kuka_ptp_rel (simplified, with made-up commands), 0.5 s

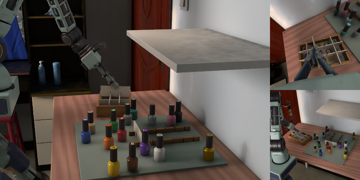R joints -23 25 11 130 -102 31 138, 505 165 107, 63 -12 -77, -18 -98 0, 2. Torso joints 319. Base. Camera 290 -1277 536, 20 93 -30, 98 -21 0

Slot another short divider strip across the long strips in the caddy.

PTP_REL {A1 -0.70, A2 1.95, A3 0.58, A4 1.45, A5 -6.36, A6 3.59, A7 7.58}
GRIP(0.0)
